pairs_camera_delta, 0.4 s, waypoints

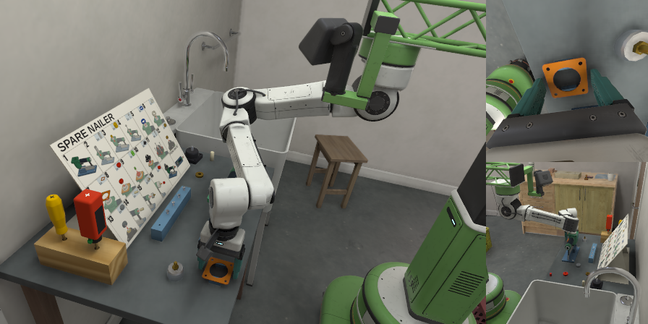R -59 262 774, -12 85 52, -97 -22 14, 79. Base. Camera 657, 11 -85 -52

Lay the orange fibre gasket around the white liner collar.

position x=-1 y=+5 z=+3 rotation rx=+0.0 ry=+0.1 rz=+0.0 grip=-6 | base forward=+0 left=+0 turn_left=+0.0
